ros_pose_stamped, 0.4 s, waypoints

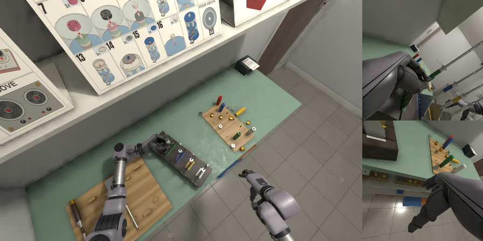R 195 -337 72, -21 0 -98, 98 3 -21, 96, tips 15 -12 123, 26 105 124, 5 106 125, -16 106 122, -40 102 103. L 433 37 136, -39 -92 1, -92 39 -3, 4, tips 15 -37 124, 21 -56 125, 5 -56 125, -12 -43 55, -28 -40 51. Base. Camera 222 -7 851, 44 -5 -90, -11 -99 0
right_pose: {position: {x: 0.1949, y: -0.3369, z: 0.0719}, orientation: {x: -0.691, y: -0.715, z: 0.071, w: 0.076}}
right_gripper: {position: 0.0960}
right_thumb: {thumb_x: 0.0150, thumb_y: -0.0120, thumb_z: 0.1231}
right_index: {index_x: 0.0259, index_y: 0.1054, index_z: 0.1244}
right_middle: {middle_x: 0.0050, middle_y: 0.1063, middle_z: 0.1253}
right_ring: {ring_x: -0.0161, ring_y: 0.1062, ring_z: 0.1217}
right_little: {little_x: -0.0397, little_y: 0.1020, little_z: 0.1032}
left_pose: {position: {x: 0.4328, y: 0.0374, z: 0.1362}, orientation: {x: 0.380, y: -0.593, z: 0.399, w: 0.588}}
left_gripper: {position: 0.0044}
left_thumb: {thumb_x: 0.0151, thumb_y: -0.0368, thumb_z: 0.1240}
left_index: {index_x: 0.0212, index_y: -0.0561, index_z: 0.1254}
left_middle: {middle_x: 0.0050, middle_y: -0.0562, middle_z: 0.1248}
left_ring: {ring_x: -0.0118, ring_y: -0.0427, ring_z: 0.0553}
left_little: {little_x: -0.0277, little_y: -0.0400, little_z: 0.0509}
base: {forward: 0.0000, left: 0.0000, turn_left: 0.000}

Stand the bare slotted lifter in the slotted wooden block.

left_pose: {position: {x: 0.4327, y: 0.0375, z: 0.1367}, orientation: {x: 0.380, y: -0.593, z: 0.398, w: 0.588}}
left_thumb: {thumb_x: 0.0151, thumb_y: -0.0356, thumb_z: 0.1240}
left_index: {index_x: 0.0212, index_y: -0.0571, index_z: 0.1253}
left_middle: {middle_x: 0.0050, middle_y: -0.0573, middle_z: 0.1248}
left_ring: {ring_x: -0.0117, ring_y: -0.0427, ring_z: 0.0552}
left_little: {little_x: -0.0273, little_y: -0.0393, little_z: 0.0516}
base: {forward: 0.0001, left: -0.0001, turn_left: 0.000}
